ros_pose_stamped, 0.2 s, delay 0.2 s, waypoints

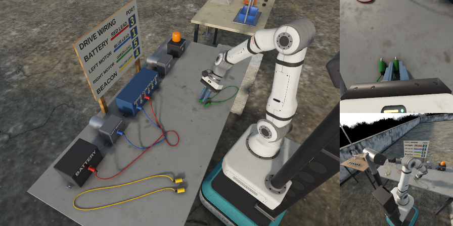R 431 20 18, 10 49 -87, 98 -21 -1, 15. Base. Camera 13 724 852, 44 -47 -77, -74 -68 -1
pose: {position: {x: 0.4314, y: 0.0203, z: 0.0183}, orientation: {x: -0.752, y: -0.606, z: -0.199, w: 0.166}}
gripper: {position: 0.0146}
base: {forward: 0.0000, left: 0.0000, turn_left: 0.000}

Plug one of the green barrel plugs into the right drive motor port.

pose: {position: {x: 0.4314, y: 0.0203, z: 0.0283}, orientation: {x: -0.753, y: -0.604, z: -0.205, w: 0.163}}
gripper: {position: 0.0003}
base: {forward: -0.0003, left: 0.0000, turn_left: 0.001}
